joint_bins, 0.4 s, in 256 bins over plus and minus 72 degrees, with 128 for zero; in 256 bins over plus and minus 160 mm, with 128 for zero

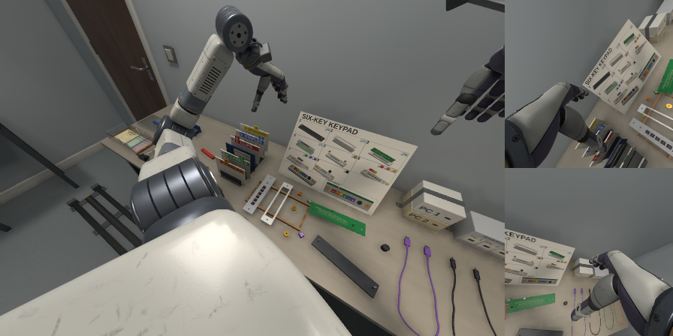R joints 112 -1 -79 72 -107 96 -109, 569 113 461, 0 0 -100, 100 0 0, 96, tips 15 -12 123, 21 106 124, 4 106 125, -13 107 122, -28 104 102. L joints 7 69 39 116 77 -104 12, 407 484 372, 0 0 -100, -100 0 0, 96, tips 15 12 123, 21 -106 124, 4 -106 125, -13 -107 122, -28 -104 102. Torso joints 731. Base. Head 59 48. Camera 91 67 641, 34 57 -75, 86 -51 0

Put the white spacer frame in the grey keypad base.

128 128 128 128 128 128 128 255 128 128 128 128 128 128 128 128 128 128 128 128 128 128 128 128 128 128 128 128 128 128 255 128 128 128 128 128 128 128 128 128 128 128 128 128 128 128 128 150 83 150 128 128
